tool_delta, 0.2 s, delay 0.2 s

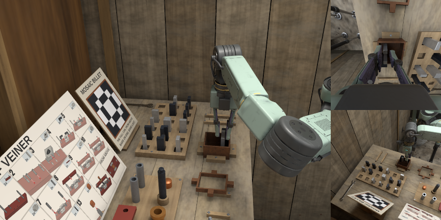R 157 583 915, -1 100 0, -98 -1 18, 20. Base. Camera 675, -2 48 88, 100 4 0

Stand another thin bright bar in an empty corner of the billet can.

R505569489500500500505 B500500500
